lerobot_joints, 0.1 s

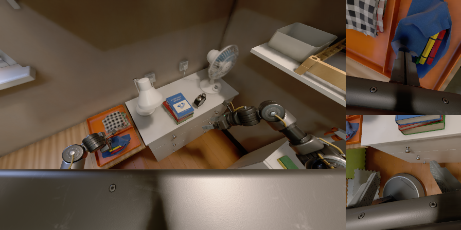R joints 22 47 -30 118 -69 -17 85, 432 -209 250, 23 60 -76, 69 -66 -30, 90. L joints -15 21 14 112 -51 -73 -10, 370 423 110, 34 20 -92, -78 -48 -40, 1. Torso joints 943. Base. Head 0 58. Camera 118 1 844, 53 0 -85, 0 -100 0
{"right_j1.pos": 21.9, "right_j2.pos": 47.4, "right_j3.pos": -29.8, "right_j4.pos": 118.0, "right_j5.pos": -69.4, "right_j6.pos": -16.8, "right_j7.pos": 84.5, "right_grip.pos": 82, "left_j1.pos": -14.5, "left_j2.pos": 21.0, "left_j3.pos": 13.6, "left_j4.pos": 111.8, "left_j5.pos": -51.4, "left_j6.pos": -73.2, "left_j7.pos": -10.0, "left_grip.pos": 1, "t1.pos": 942.6, "forward.pos": 0.0, "left.pos": 0.0, "turn_left.pos": 0.0, "pan.pos": 0.0, "tilt.pos": 58.1}

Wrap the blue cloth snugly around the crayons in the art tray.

{"right_j1.pos": 21.8, "right_j2.pos": 47.3, "right_j3.pos": -29.8, "right_j4.pos": 117.7, "right_j5.pos": -69.3, "right_j6.pos": -16.8, "right_j7.pos": 84.2, "right_grip.pos": 82, "left_j1.pos": -3.1, "left_j2.pos": 5.0, "left_j3.pos": 38.6, "left_j4.pos": 109.0, "left_j5.pos": -78.8, "left_j6.pos": -81.8, "left_j7.pos": -15.6, "left_grip.pos": 1, "t1.pos": 943.4, "forward.pos": 0.0, "left.pos": 0.0, "turn_left.pos": 0.0, "pan.pos": 0.0, "tilt.pos": 58.1}
